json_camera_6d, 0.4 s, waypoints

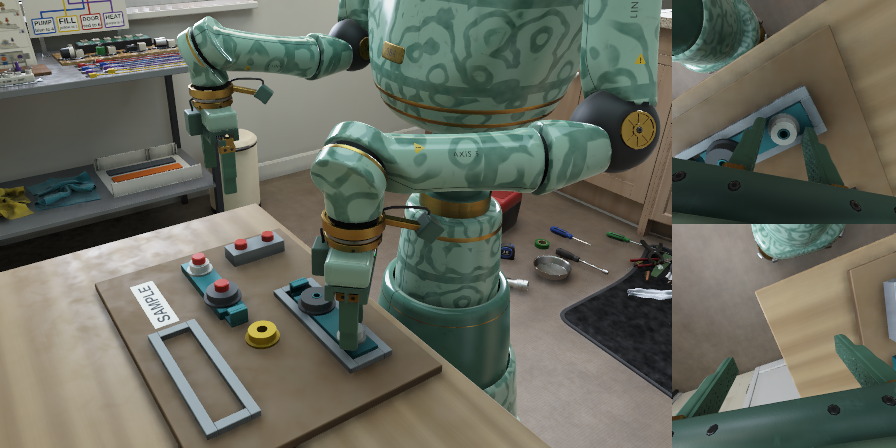R -198 -87 1013, 0 88 48, 43 43 -79, 110. L 19 123 716, 0 88 48, -16 47 -87, 42. Base. Camera 490, 0 -88 -48
{"right": {"position": [-0.198, -0.087, 1.013], "rotation": [0.901, -0.205, 0.383, 0.435, 0.430, -0.792], "gripper": 0.110}, "left": {"position": [0.019, 0.123, 0.716], "rotation": [0.988, 0.077, -0.136, -0.156, 0.471, -0.868], "gripper": 0.042}, "base": [0.000, 0.000, 0.000]}

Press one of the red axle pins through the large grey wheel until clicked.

{"right": {"position": [-0.198, -0.087, 1.013], "rotation": [0.901, -0.205, 0.383, 0.434, 0.430, -0.792], "gripper": 0.110}, "left": {"position": [0.014, 0.105, 0.712], "rotation": [0.988, 0.077, -0.136, -0.156, 0.470, -0.869], "gripper": 0.042}, "base": [0.000, 0.000, 0.000]}
